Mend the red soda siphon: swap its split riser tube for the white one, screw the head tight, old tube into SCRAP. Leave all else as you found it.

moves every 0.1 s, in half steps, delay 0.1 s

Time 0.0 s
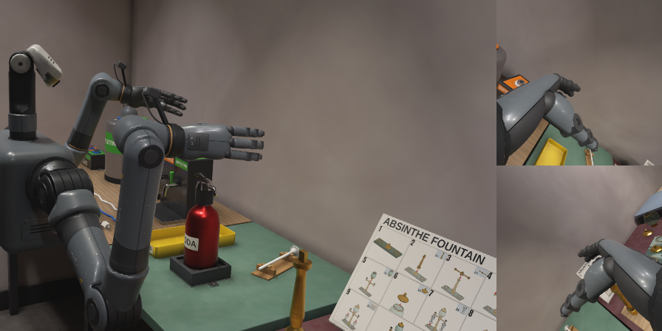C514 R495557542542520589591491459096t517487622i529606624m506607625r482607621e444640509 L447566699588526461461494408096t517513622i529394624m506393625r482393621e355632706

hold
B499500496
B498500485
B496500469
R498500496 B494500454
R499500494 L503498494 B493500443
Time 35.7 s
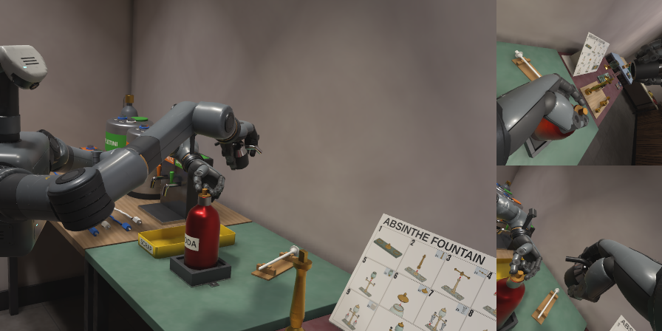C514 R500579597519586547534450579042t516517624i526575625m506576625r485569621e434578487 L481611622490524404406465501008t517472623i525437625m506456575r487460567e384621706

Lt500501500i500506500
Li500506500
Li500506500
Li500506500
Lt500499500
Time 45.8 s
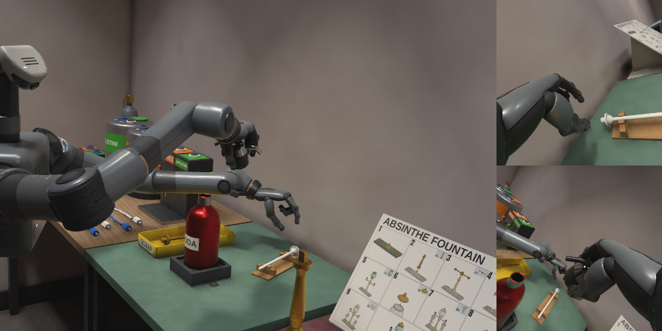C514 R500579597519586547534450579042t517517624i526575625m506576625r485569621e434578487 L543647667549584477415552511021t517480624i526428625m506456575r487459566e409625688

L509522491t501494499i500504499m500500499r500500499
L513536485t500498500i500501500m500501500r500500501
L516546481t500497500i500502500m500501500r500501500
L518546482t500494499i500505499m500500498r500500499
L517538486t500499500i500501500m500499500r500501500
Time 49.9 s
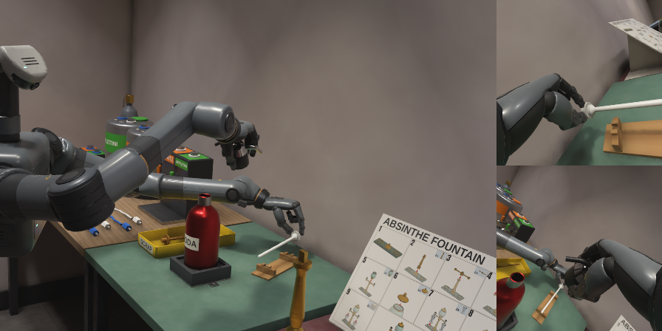C514 R500579597519586547534450579042t516517624i526575625m506576625r485569621e434579487 L549650660551583477417554513001t516466623i524443625m506455564r487458557e415625682

L477416470509514465500
Rt503520496m499492498 L469404463512516459500
L464398458514516455500
L460396458516516455500
L456400458518516456500
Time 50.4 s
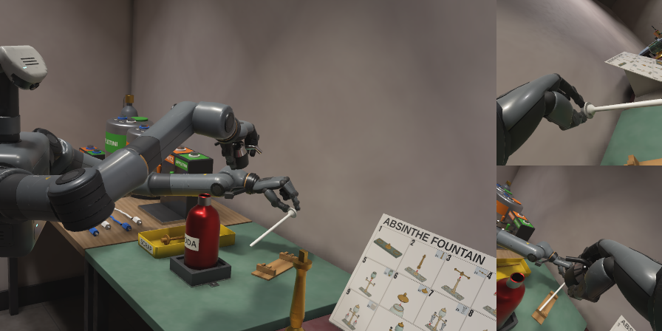C514 R500579597519586547534450579042t517517624i526575625m506576625r485569621e434579487 L543626652573564476442577528001t516466623i524443625m506455564r487458557e407628688

L450402457518514456500
L446406457518514458500
L442408456520514458500
L435412460522514460500
L431414459522514462500
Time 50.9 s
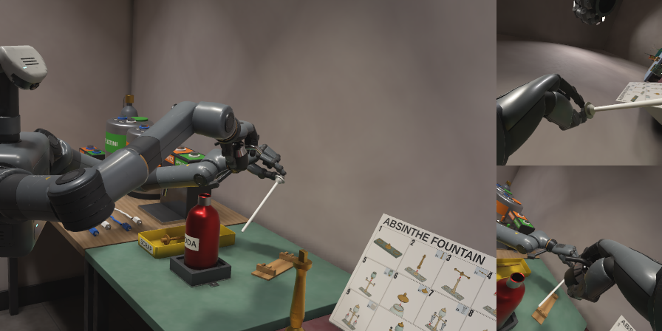C514 R500579597519586547534450579042t517517624i526575625m506576625r485569621e434579487 L529598641591533474482586548001t516466623i524443625m506455564r487458557e401628694

L428418459524514462500
L421422460525514464500
L417426462525514466500
L415430462525514466500
L411434464527514468500t505487496r500499500
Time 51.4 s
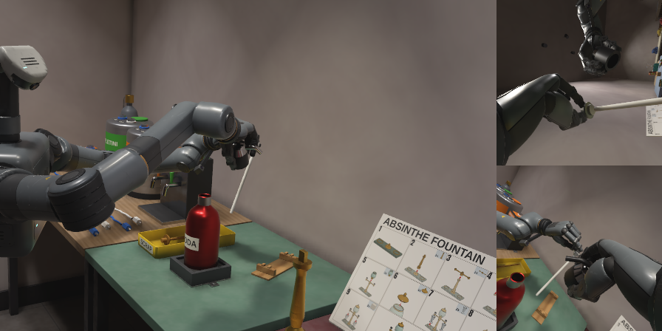C514 R500579597519586547534450579042t517517624i526575625m506576625r485569621e434579487 L508575630594506467518573566001t516466623i524443625m506455564r487458557e394618703

L407436465527514472500
L411444468526514476500
L418452472524512478500
L436464478518510484500e468444515
L457476486511506489500
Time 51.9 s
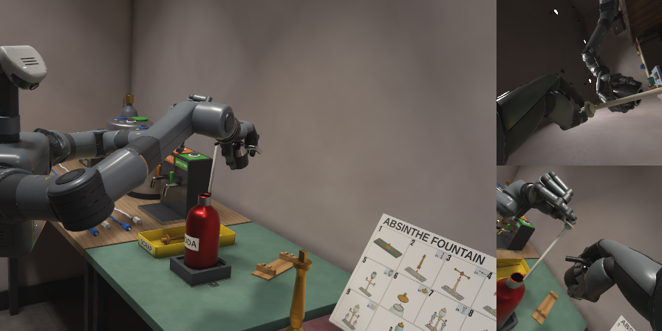C514 R500579597519586547534449579042t517517624i526575625m506576625r485569621e434579487 L483558621589491456543547577001t518466624i524443625m506455564r486457557e384602711

L476486494507504495500
hold
hold
L500500500
hold
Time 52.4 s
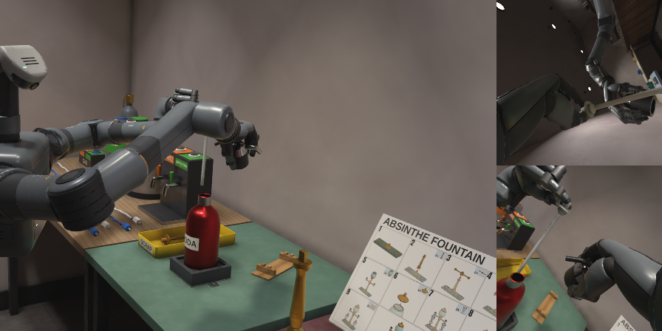C514 R500579597519586547534450579042t517517624i526575625m506576625r485569621e434578487 L477554619587489452548540578001t518466624i524443625m506455564r486457557e380597712

L500502500
L502508502504500498500
L504516504506500499500
L506524505506500499500t502487496
L506534503506500499500
L502542502504500498500
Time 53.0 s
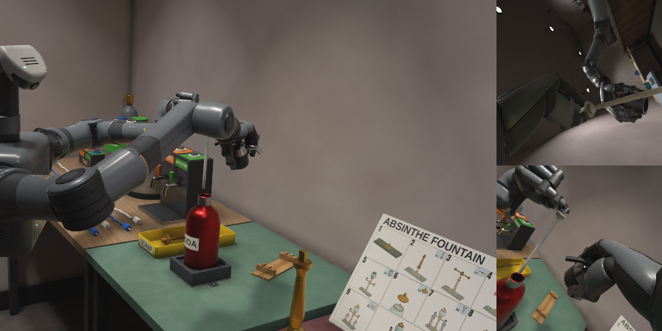C514 R500579597519586547534450579042t517517624i526575625m506576625r485569621e434578487 L478558620587490452549537579001t518466624i524443625m506455564r486457557e380596712

L500556500
L500572500
L500584500
L500592500
L500596500
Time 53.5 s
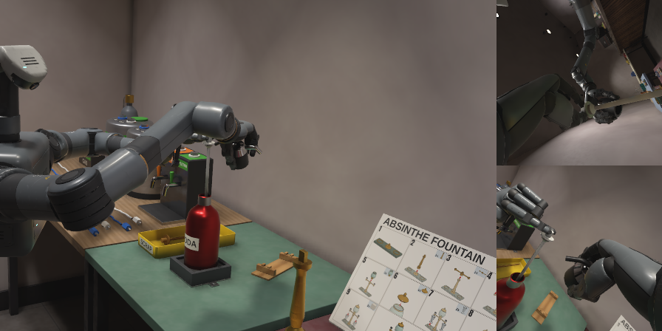C514 R500579597519586547534450579042t517517624i526575625m506576625r485569621e434578487 L478575620587490452549535580001t517466624i524443625m506455564r486457557e377605712

L500596500502500500500
L500590500
L500580500e490526495
L500564500
L498544500
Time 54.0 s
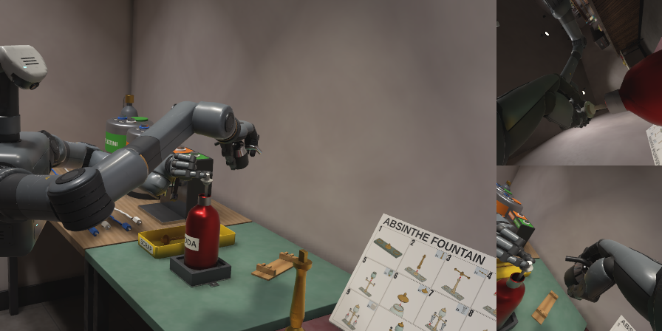C514 R500579597519586547534450579042t517517624i526575625m506576625r485569621e434578487 L478600620587490452548535580001t517466624i524443625m506455564r486457557e374616711

L500530500
L500520500
L500512500t501493498i499506498
Lt499500500i500501500
Lt500501500i500499500
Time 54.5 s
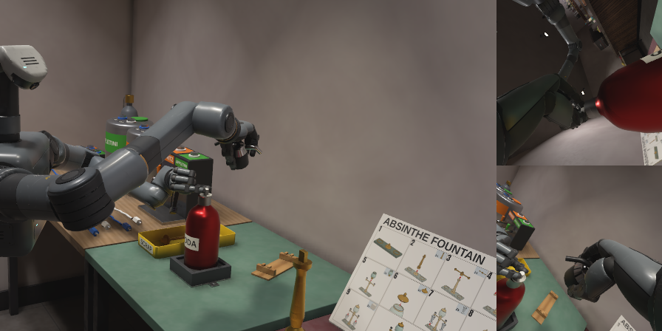C514 R500579597519586547534450579042t517517624i526575625m506576625r485569621e434578487 L478608620587490452548535580001t517466624i524443625m506455564r486457557e373620710

Lt500502500i500499500
Lt501502500i500498500
Lt500502500i500497500
Lt501507500i501492500m500501504r500501504
Lt500505500m500500506r500501505
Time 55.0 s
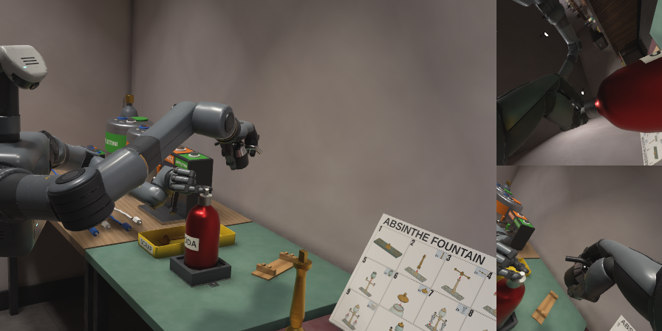C514 R500579597519586547534450579042t517517624i526575625m506576625r485569621e434578487 L478608620587490452548535580005t517469624i525440625m506455564r486457557e373620710

Lm500500506r500501505
Lm500500506r500501505
Lm500501505r500501505
Lm500501504r500501504
hold
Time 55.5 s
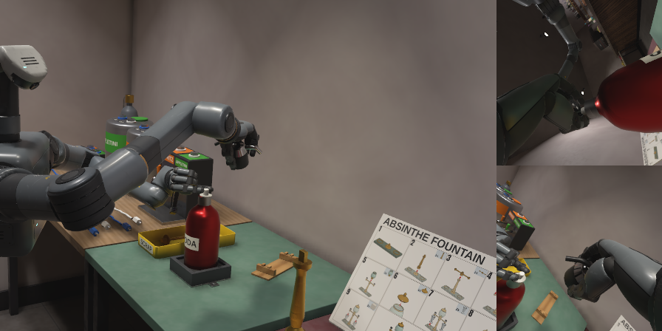C514 R500579597519586547534450579042t517517624i526575625m506576625r485569621e434578487 L478608620587490452548535580013t517474624i525433625m506456572r487459564e373620710

Lm500500501
Lm500500501
hold
hold
hold
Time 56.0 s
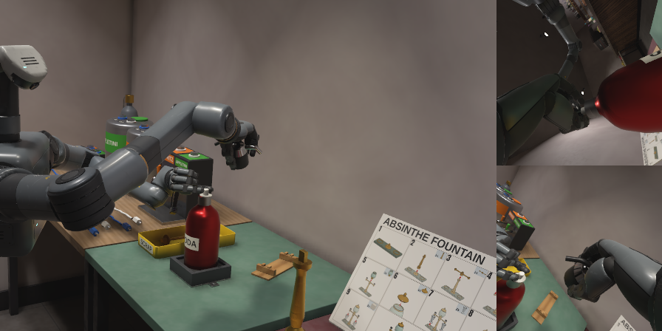C514 R500579597519586547534450579042t517517624i526575625m506576625r485569621e434578487 L478608620587490452548535580013t517474624i525433625m506456575r487459566e373619710

L487498505t500505500i501495500
L475498512t500511500i501490500
L460498520498500502500t500516500i502485500
L449496525495500506500t500501500i500501500
L453500526491500515500t500501500i500499500
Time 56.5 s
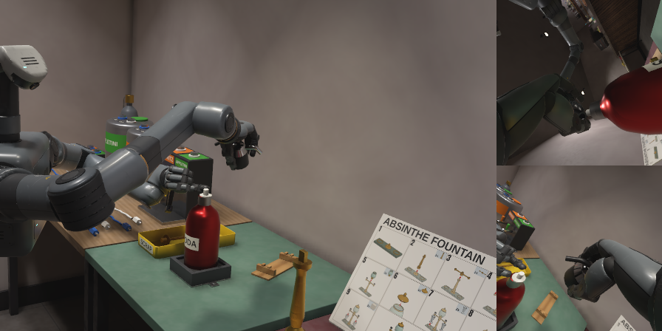C514 R500579597519586547534450579042t517517624i526575625m506576625r485569621e434578487 L473608623587490452548536580027t517483624i526424625m506456575r487459566e367618711

L468504521484500525500t500504500i500496500
L486506517475500536500t500512500i501487500
R500500500 L499510514469500547500t500517500i502483500
L505510513465498553500t500518500i502482500e484496500
L509510513465498553500t500518498i501485499
